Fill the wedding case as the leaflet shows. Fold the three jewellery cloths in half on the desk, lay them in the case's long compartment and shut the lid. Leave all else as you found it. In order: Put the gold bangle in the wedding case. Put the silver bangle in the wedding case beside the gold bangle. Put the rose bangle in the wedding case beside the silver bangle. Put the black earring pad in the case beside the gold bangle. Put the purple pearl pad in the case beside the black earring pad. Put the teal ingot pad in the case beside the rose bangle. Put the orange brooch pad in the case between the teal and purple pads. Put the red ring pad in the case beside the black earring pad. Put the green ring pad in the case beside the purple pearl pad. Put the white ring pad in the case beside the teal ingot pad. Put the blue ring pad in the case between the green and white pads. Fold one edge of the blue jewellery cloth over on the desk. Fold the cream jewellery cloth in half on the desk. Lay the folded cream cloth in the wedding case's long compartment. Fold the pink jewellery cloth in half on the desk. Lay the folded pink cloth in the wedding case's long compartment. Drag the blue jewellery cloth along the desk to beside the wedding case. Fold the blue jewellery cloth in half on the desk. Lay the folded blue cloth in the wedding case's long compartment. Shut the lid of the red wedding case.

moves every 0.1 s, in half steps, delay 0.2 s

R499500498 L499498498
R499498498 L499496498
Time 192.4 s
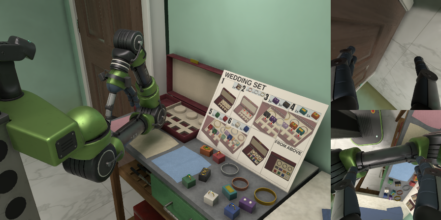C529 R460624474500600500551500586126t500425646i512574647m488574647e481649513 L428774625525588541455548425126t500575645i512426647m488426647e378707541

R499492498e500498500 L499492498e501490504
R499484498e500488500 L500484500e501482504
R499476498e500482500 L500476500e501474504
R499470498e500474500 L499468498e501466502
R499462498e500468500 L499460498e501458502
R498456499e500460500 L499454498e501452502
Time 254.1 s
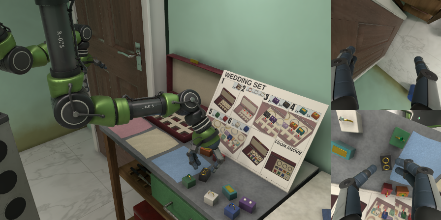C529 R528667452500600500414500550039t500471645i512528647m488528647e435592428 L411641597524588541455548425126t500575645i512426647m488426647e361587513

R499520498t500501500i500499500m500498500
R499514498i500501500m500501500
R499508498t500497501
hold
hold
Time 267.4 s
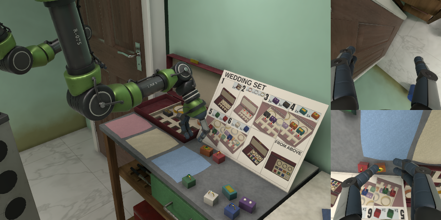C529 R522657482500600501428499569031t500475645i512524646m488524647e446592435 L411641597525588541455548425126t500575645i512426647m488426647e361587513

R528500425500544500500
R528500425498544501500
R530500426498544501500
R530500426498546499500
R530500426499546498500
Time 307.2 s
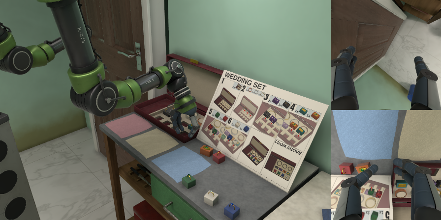C529 R514659495499600502432497573034t500474646i512525646m488525647e448591439 L411641597525588541455548425126t500575645i512426647m488426647e361587513

R506500476501544502500
R508502475500546500500
R509502479500546500500
R514502484500546500500
R522504488502546501500
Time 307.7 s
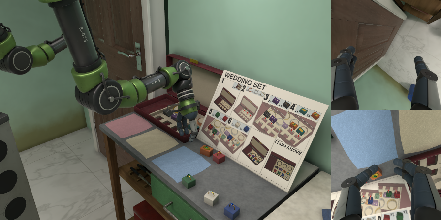C529 R516659489499600503461497592034t500474646i512525646m488525647e450591441 L411641597525588541455548425126t500575645i512426647m488426647e361587513

R526504489502546501500
R527506491502546499500
R527504491502546499500
R525506493502544499500
R527506491502544499500
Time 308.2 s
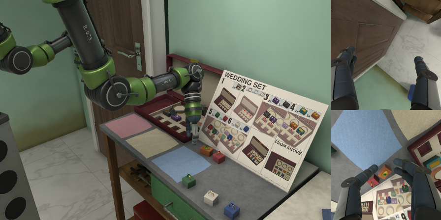C529 R521660487500600505496495600034t500474646i512525646m488525647e456589444 L411641597524588541455548425126t500575645i512426647m488426647e361587513

R527506491500546500500
R527504491502546499500
R527504493502546499500
R525506493502542499500
R524508496502540501500
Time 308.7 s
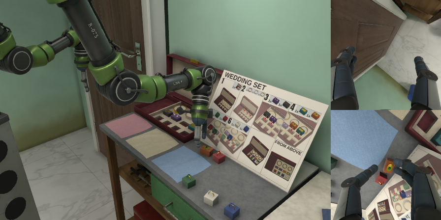C529 R527662486502600506530494595034t500474646i512525646m488525647e463587448 L411641597525588541455548425126t500575645i512426647m488426647e361587513

R520512499499534502500
R517518504497530503500
R514520507495524503500
R510520506495518503500
R506514507497512503500
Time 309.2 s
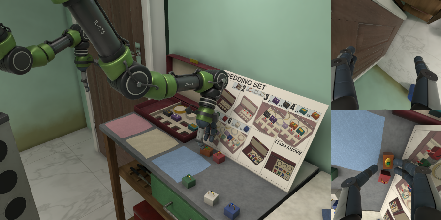C529 R533665485503600504555495583034t500474646i512525646m488525647e471584451 L411641597524588541455548425126t500575645i512426647m488426647e361587513

R503508503499508502500
hold
R499500498500502500500
R498498499
hold
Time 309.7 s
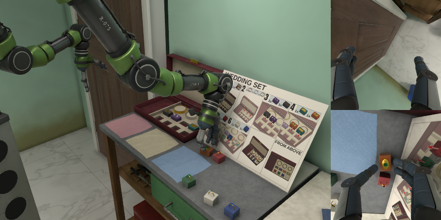C529 R534668486501600502562498578034t500474646i512525646m488525647e477581454 L411641597524588541455548425126t500575645i512426647m488426647e361587513

hold
R498500499
R498502499
R498506499
R500508500498500501500
R498512501
R498514501
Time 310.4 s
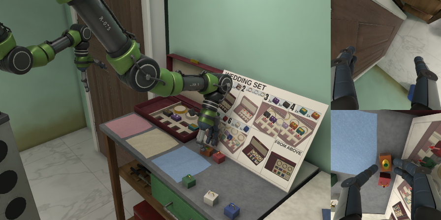C529 R534669486501600502562498578034t500474646i512525646m488525647e477580455 L411641597524588541455548425126t500575645i512426647m488426647e361587513

R498516499
R500512500500500500500
R498508499
R498504499
R498502499
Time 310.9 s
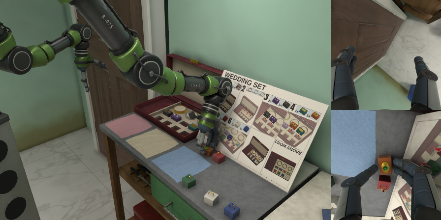C529 R534672487500600500562499578034t500474646i512525646m488525647e480579456 L411641597524588541455548425126t500575645i512426647m488426647e361587513

hold
R498498499498500501500
hold
hold
hold
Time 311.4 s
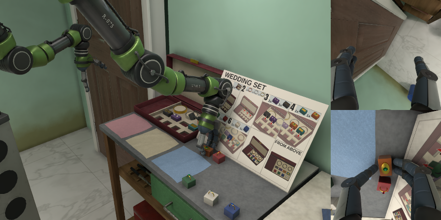C529 R534673487500600500562500578034t500474646i512525646m488525647e480578457 L411641597524588541455548425126t500575645i512426647m488426647e361587513

Rt500504500i500496500m500495500
Rt500505500
Rt500505500i500495500m500495500
Rt500505500i500495500m500495500
Rt500501500i500500501m500499500
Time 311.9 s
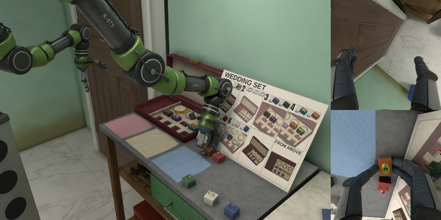C529 R534673487500600500562500578027t500477646i512522646m488521647e481578457 L411641597524588541455548425126t500575645i512426647m488426647e361587513

Rt500505498i500497499m500496499
Rt500509497i500494498m500494498
Rt500511496i500492497m500491497
Ri500492497
Rt500511496i500491497m500490497
hold
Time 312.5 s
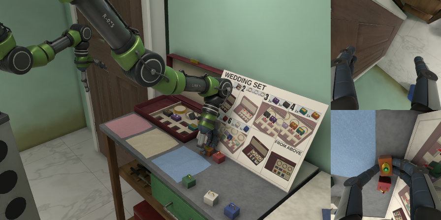C529 R534673487500600500562500578024t500480645i512520647m488520647e481578457 L411641597524588541455548425126t500575645i512426647m488426647e361587513

hold
R498494499502500499500
R498488499
R498478499
R496470499501498498500
R491466498503494497500
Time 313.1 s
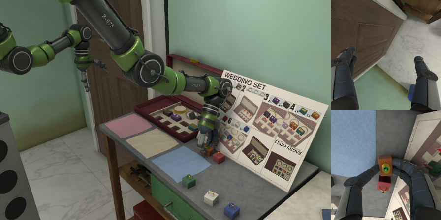C529 R534672487500600500562500578023t500480645i512520646m488520647e480578457 L411641597524588541455548425126t500575645i512426647m488426647e361587513

R485466498505486497500
R479468497507478496500
R475470498507470496500
R473474499505464497500
R472478503501458498500
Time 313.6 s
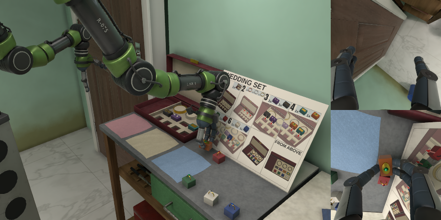C529 R532666487502600503556496583023t500480645i512520646m488520647e473583452 L411641597524588541455548425126t500575645i512426647m488426647e361587513

R473484507499454498500
R473488509498454501500
R475490508498454501500
R475490508498454501500
R475490508498452499500
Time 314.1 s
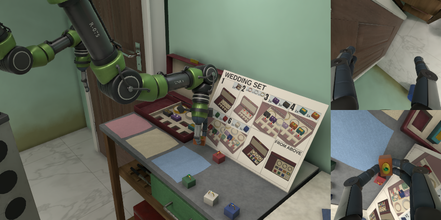C529 R527661488502600506528494596023t500480645i512520646m488520647e464587449 L411641597524588541455548425126t500575645i512426647m488426647e361587513

R473492507498452499500
R475490508500452500500
R475492507498454501500
R475490508498454501500
R475492508498454499500
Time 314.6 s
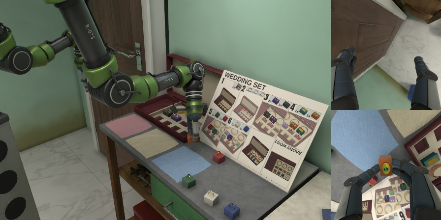C529 R521660490500600505491495600023t500480645i512520646m488520647e457589446 L411641597524588541455548425126t500575645i512426647m488426647e361587513

R479492514499454498500
R482494517499454498500t500510497
R483496523500452500500
R486496526500452500500
R487498528499452498500
